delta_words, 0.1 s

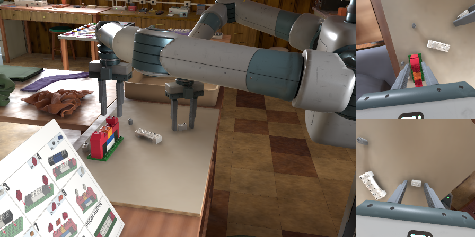R 36 551 1174, 0 100 -1, 93 0 37, 58. L -204 463 1077, 0 100 -4, 98 0 -21, 42. Base. Camera 580, 1 41 91, 100 -3 0

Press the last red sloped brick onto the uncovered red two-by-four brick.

R right 0 L up 5 near 2 B500500500
